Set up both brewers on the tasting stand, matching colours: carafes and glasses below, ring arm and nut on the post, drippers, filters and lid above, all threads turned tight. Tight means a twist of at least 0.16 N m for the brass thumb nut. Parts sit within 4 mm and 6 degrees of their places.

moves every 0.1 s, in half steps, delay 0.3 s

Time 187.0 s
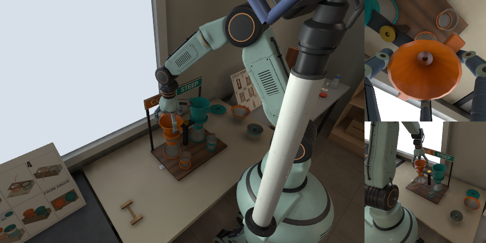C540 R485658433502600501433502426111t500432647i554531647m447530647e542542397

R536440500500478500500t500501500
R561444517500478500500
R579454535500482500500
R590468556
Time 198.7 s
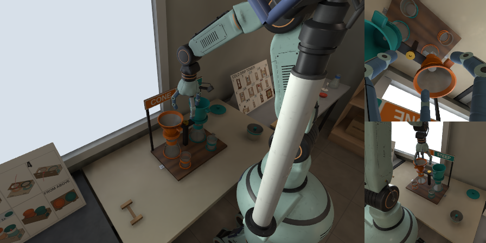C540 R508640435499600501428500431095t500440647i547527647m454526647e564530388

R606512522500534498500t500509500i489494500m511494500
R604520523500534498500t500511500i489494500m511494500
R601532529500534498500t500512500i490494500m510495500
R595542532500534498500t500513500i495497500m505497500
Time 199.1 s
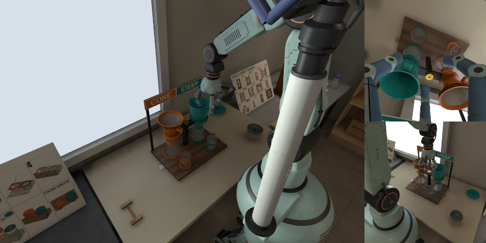C540 R532640439499600500413499452071t500450647i535520647m465520647e574527382

R593552536500534498500t500513500i496498500m504498500
R588556538500534498500t500503499i496498499m504498499
R588558538500534498500t500502499i494496498m506497498
R588560538500532498500t500503499i498499499m502499499
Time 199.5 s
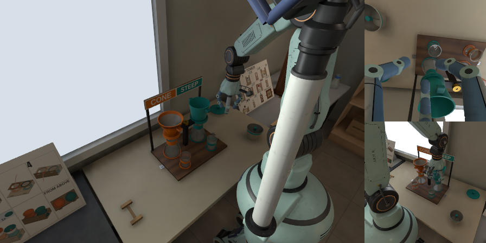C540 R554647445499600500403499475044t500464647i524514647m477514647e577527384

R586560538500532498500t500506499i497498499m503498499
R586560538500534498500i498499499
R588564538502534498500t500502501i502502501m497501501
R586568538502532498500i503502501
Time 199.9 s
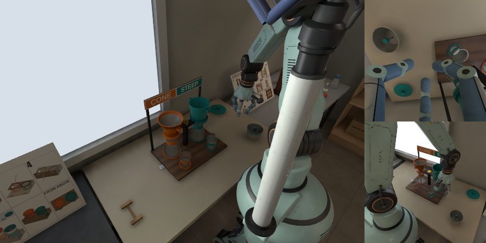C540 R573659453499600499400499500033t500470646i519511646m481511646e578530397

R577570533500528498500t500500501
R567572527500524498500
R546562519500516498500
R525546511500510498500
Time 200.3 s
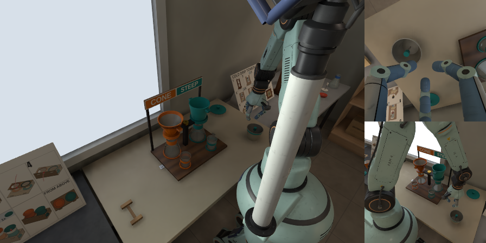C540 R591672461499600500403499525032t500475647i520512646m480511646e585537413

R510524505502504498500
hold
hold
R498520498
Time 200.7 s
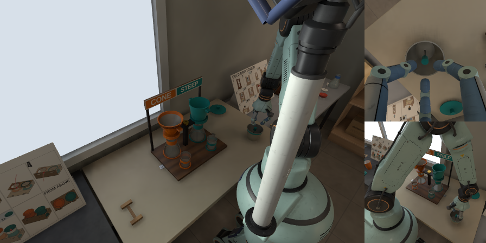C540 R602685465499600499407500538034t500475647i521512646m479512646e591546426

R496540498
R496542498
R498532500
R500520500
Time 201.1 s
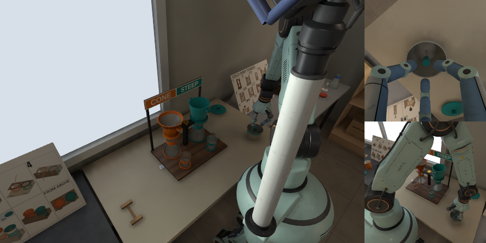C540 R602687465500600500407500538034t500475647i521512646m479512646e592548427

R500512500
hold
R500502500
hold
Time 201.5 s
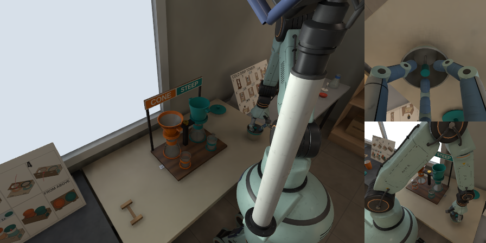C540 R601695465500600500407500538034t500475647i521512646m479512646e592552432

hold
Rt500506500i496498500m504498500
hold
Rt500506500i496497500m504498500
Rt500506500i496497500m504498500
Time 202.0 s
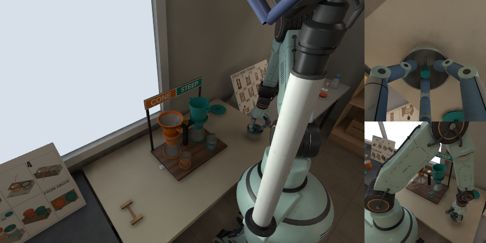C540 R601696465500600500407500538033t500475647i521512646m479512646e592553433

Rt500506500i496497500m504498500
Rt500506500i496498500m504498500
Rt500506500i496498500m504497500
Ri496498500m504497500
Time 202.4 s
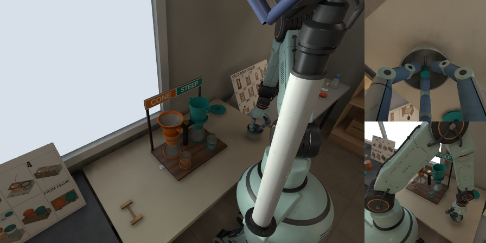C540 R601695465500600500407500538021t500483647i516509647m483510647e592553433

Rt500501500i499500500m501499500
Rt500504497i495497497m505497497
Rt500508496i491495495m509495495
Rt500510494i489493493m511494493
R500496500t500509496
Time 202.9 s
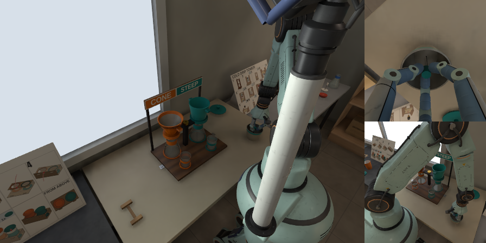C540 R601695465500600500407500538013t500488648i513508647m486508647e592553433

R498480500
R492460499
R472434497t500508496i490494495
R452412497500502500500
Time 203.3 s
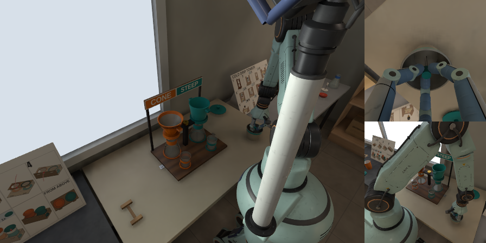C540 R601695465500600500407500538011t500489646i512507646m487508646e592553433

R434402495500504500500
R424402494498504500500
R418404495498504500500
R416406497
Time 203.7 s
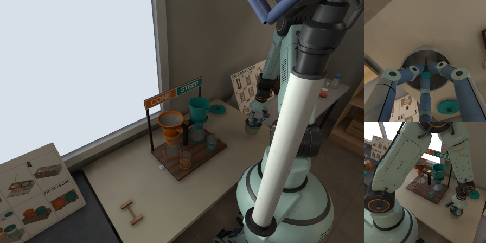C540 R596682465500600501408500538011t500489646i513507646m487508646e588544422

R418406497500502502500
R418406497500504502500
R418406497
R413406501498502502500
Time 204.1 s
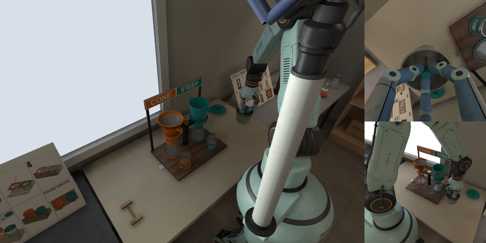C540 R578661463501600500409501541011t500489646i513507646m487508646e580533405

R409410502
R405418502
R395434503
R387454504
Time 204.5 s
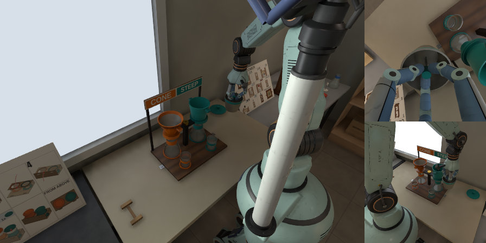C540 R561640462501600500410500543011t500489646i513507646m487508646e577529392

R387482504
R399506503
R427522502
R456528501i489495494m510494495
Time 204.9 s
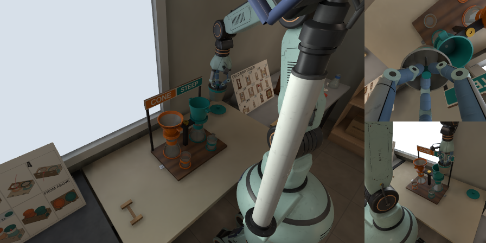C540 R538625463501600500410501543011t500489646i513507646m487508646e572529391

R480518502
hold
hold
hold
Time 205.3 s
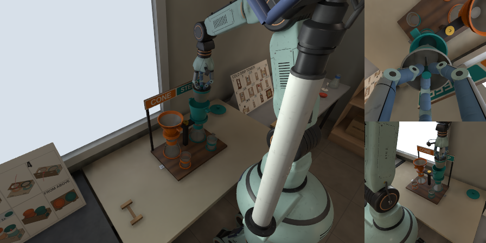C540 R522629463501600500410501543011t500489646i513507646m487508646e566532396

hold
hold
hold
R502500500
hold
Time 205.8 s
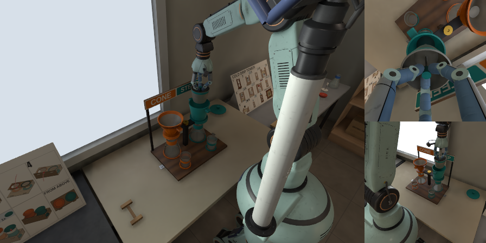C540 R521629463500600500410500543011t500489646i512508646m487508646e565532397

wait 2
R500526498
R500556496
R500578498
R500584500
R500572500
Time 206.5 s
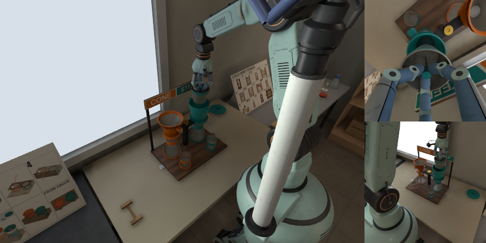C540 R521631463500600500410500543011t500489646i512508646m487508646e565533397

R500552500
R500534500
R502524498
R500514500
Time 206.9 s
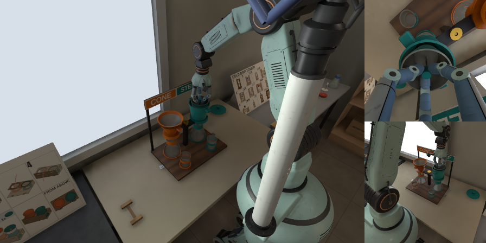C540 R521648463500600500410500543011t500489646i512508646m487508646e561536403

R500508500
hold
hold
hold
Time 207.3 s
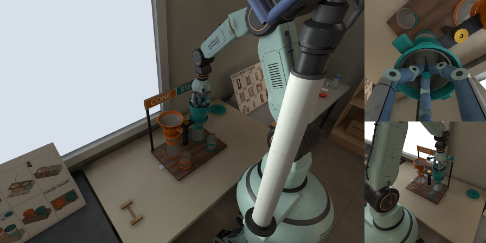C540 R521654462500600500410500543011t500489646i512508646m487508646e559538406

Rt500504498i495497497m506497497
Rt500501500i499500500m501500500
Rt500498500i502501500m498501500
R500498500t500496500i503502500m496502500
R500482500t500488500i508504500m492504500
R502464500t500489500i508504500m493504500
R510454505500502500500t500493500i504502500m497502500
R521454514500504500500
